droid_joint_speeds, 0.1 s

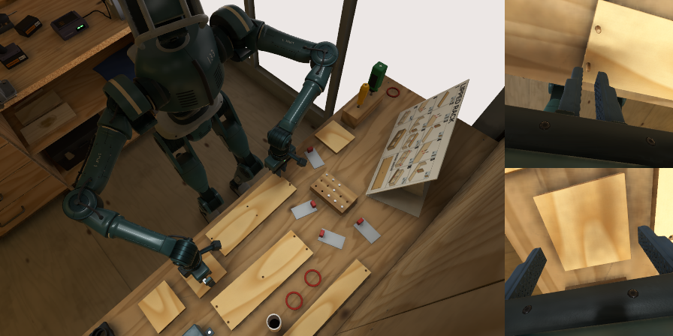R joints 77 61 -93 88 -96 75 -62, 478 -376 62, 0 -1 -100, 100 -1 0, 110. L joints 86 25 -106 103 -99 73 -100, 411 66 68, 1 0 -100, 1 -100 0, 16. Torso joints 435. Base. Camera 823 -349 1147, -40 28 -87, 68 72 -8

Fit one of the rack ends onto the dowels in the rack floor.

[-0.11, -0.06, -0.02, -0.08, -0.04, -0.13, 0.00, 0.00, 0.00, 0.00, 0.00, 0.00, 0.00, 0.00, 0.00, 0.85, 0.000, 0.000, 0.000, 0.00]
